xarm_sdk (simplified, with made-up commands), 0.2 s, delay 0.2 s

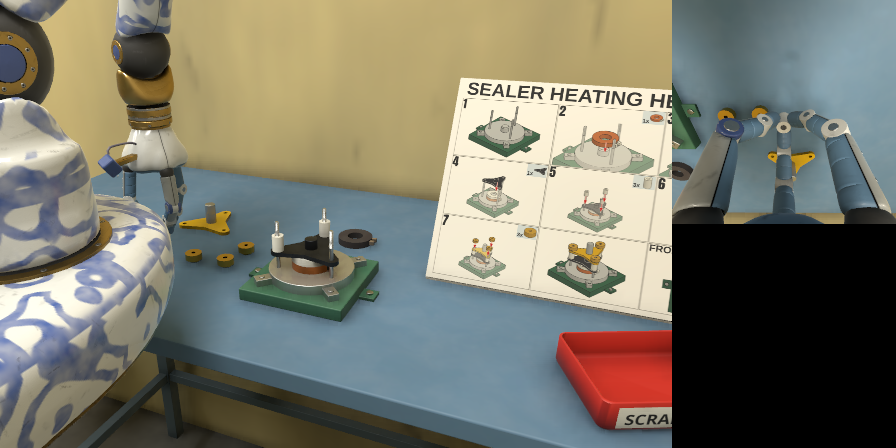R 365 92 63, -1 0 -100, 50 87 -1, 11, tips 0 -14 146, 11 6 146, -11 7 146. Base. Camera -280 -458 404, 85 35 -39, 38 -92 0
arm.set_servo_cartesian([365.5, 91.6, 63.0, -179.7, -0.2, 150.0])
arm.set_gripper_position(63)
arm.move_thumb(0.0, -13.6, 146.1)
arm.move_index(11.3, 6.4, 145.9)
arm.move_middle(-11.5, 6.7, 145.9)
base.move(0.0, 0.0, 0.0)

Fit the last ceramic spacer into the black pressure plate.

arm.set_servo_cartesian([361.4, 7.1, 97.9, -179.7, -0.2, 150.0])
arm.set_gripper_position(0)
arm.move_thumb(0.0, -6.0, 142.4)
arm.move_index(2.3, 1.1, 141.2)
arm.move_middle(-2.4, 1.6, 141.1)
base.move(0.1, 0.1, 0.0)
